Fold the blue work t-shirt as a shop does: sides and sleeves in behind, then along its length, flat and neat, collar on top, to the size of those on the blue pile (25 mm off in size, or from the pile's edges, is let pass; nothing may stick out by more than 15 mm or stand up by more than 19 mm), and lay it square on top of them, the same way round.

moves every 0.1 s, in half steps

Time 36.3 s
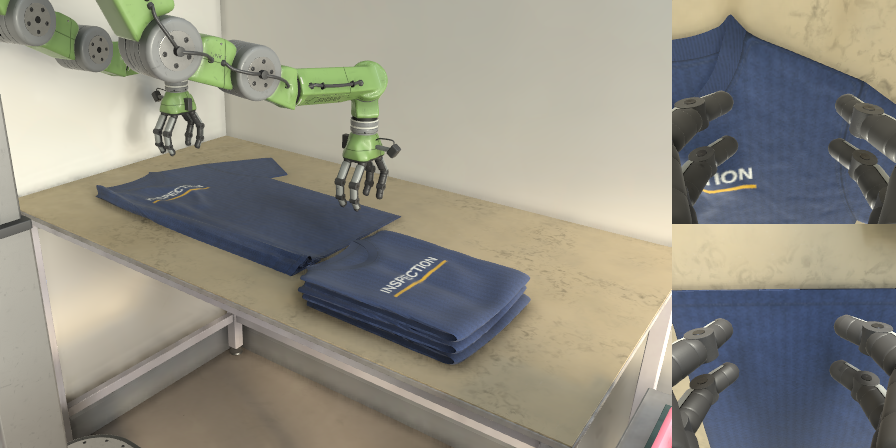C524 R516639610500600500440500420070t518457646i518543647m482543646r482457646e460560558 L398639700499600500560501580070t518543647i518457647m482457647r482543647e364564631

hold
hold
hold
hold
R498504498 L500504498
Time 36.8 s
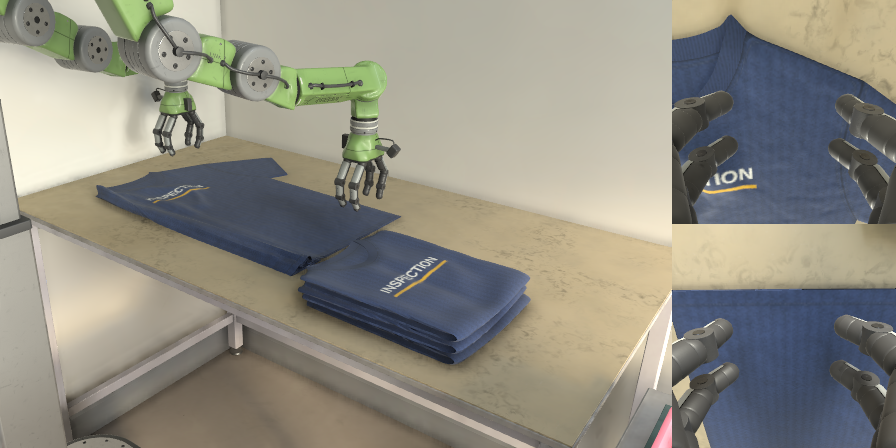C524 R516639610500600500440500420070t518457646i518543647m482543646r482457646e460560558 L398639700500600500560500580070t518543647i518457647m482457647r482543647e364564631

R498510498 L500512498
R497518496 L500520498
R499526496 L502526500
R497534496500498500500 L502532500
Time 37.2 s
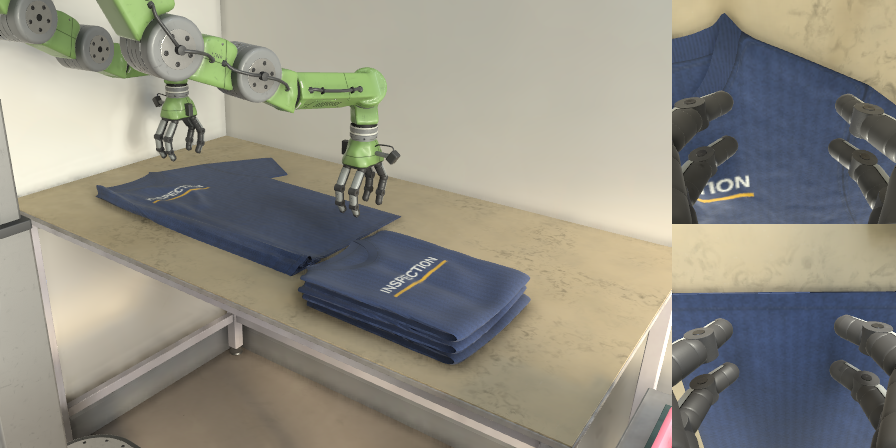C524 R516643609500600500440500420070t518457646i518543647m482543646r482457646e461561559 L399643700499600500560501580070t518543647i518457647m482457647r482543647e365564632

R498536498 L502534502
R498534498 L502534500502502498500
R500528498 L502530500
R499520496 L500522498
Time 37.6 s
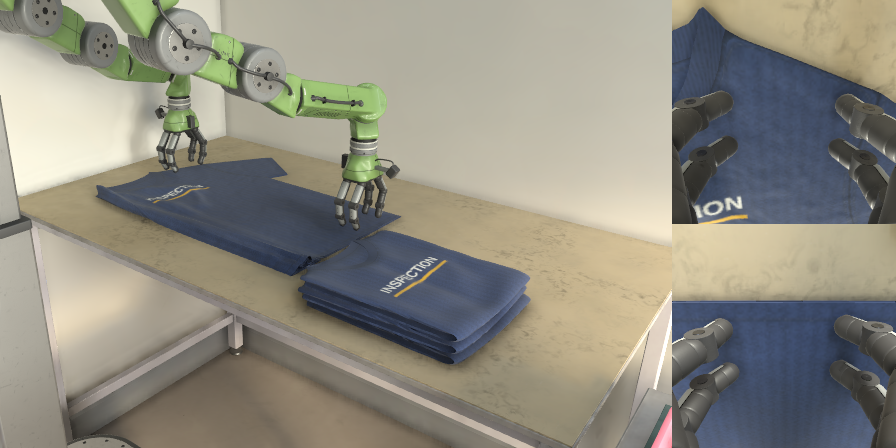C524 R517651610500600500441500420070t518457646i518543647m482543646r482457646e463561560 L400651701500600500560500580070t518543647i518457647m482457647r482543647e367562635

R497514496 L500512498
hold
hold
R497498496
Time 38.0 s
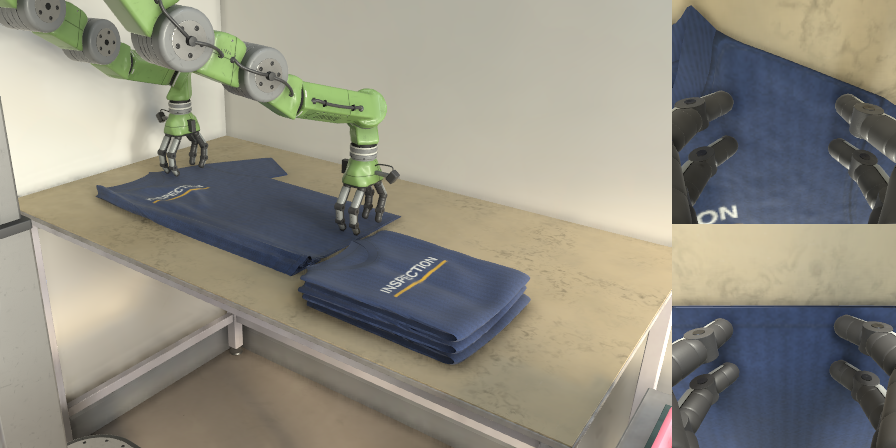C524 R517653610500600500440500420070t518457646i518543647m482543646r482457646e463561561 L400653701500600500560500580070t518543647i518457647m482457647r482543647e367561636

hold
hold
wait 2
R497496496 L497496494
hold
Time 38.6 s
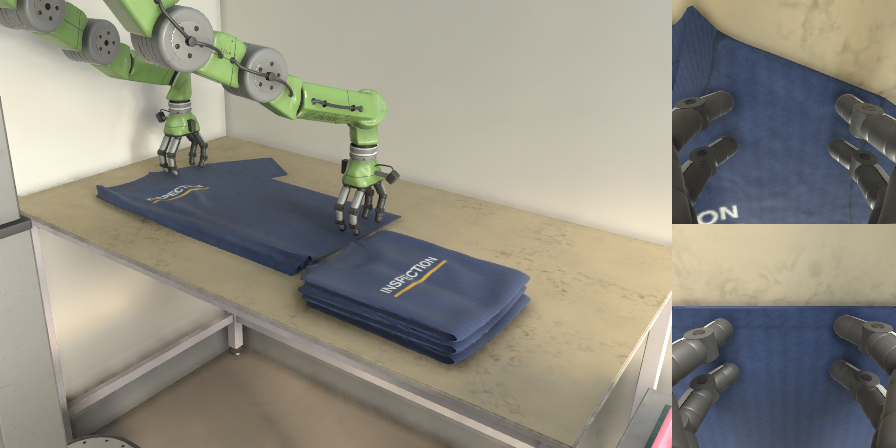C524 R517653609500600500441500420070t518457646i518543647m482543646r482457646e463561560 L400653701500600500560500580070t518543647i518457647m482457647r482543647e367561636

hold
hold
hold
L497500496
R498502498 L497502496
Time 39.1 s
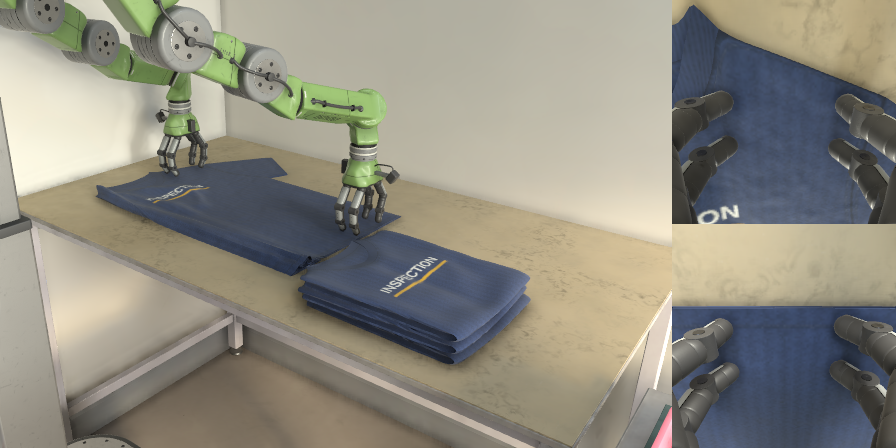C524 R516653609500600500441500420070t518457646i518543647m482543646r482457646e463562560 L400653701500600500560499580070t518543647i518457647m482457647r482543647e367561636

R497504496 L497502496
R497504496 L497504496
R498502498 L497504496
R498500498 L497502496
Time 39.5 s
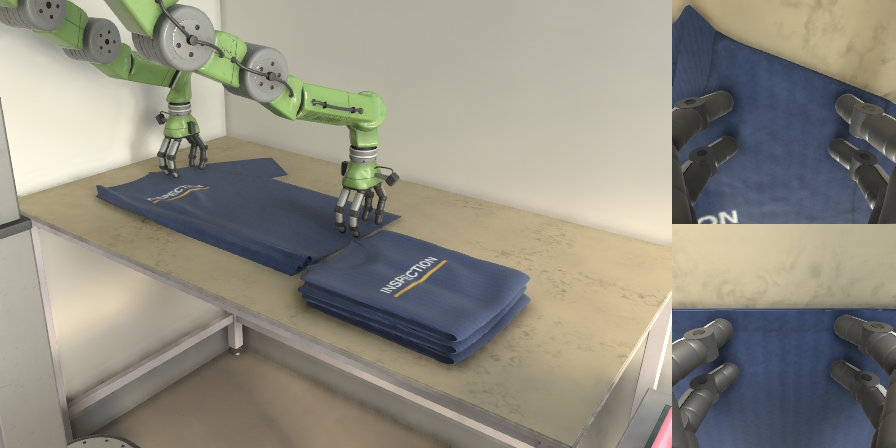C524 R517654609500600500441500420070t518457646i518543647m482543646r482457646e464561561 L400655701500600500560500580071t518543647i518457647m482457647r482543647e368560637

R495502497 L497502496i500501500
R497502496
R498504498r500501500 L497502496
L497504496500500500500m500501500
